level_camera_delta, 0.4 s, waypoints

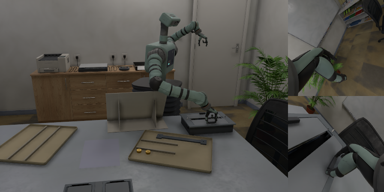R 447 659 1464, 1 100 0, 99 -1 17, 29, tips 13 11 104, 13 67 106, 5 38 52. L 555 253 2309, 0 100 0, -92 0 39, 34, tips 12 -7 105, 12 -72 105, 5 -37 62. Base. Camera 742, 0 31 95, 100 0 0

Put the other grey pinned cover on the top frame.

R495481497500500500506t500495500i500505500m500499507 L500500499500500500499t500501500i500499500m500500500 B500500500
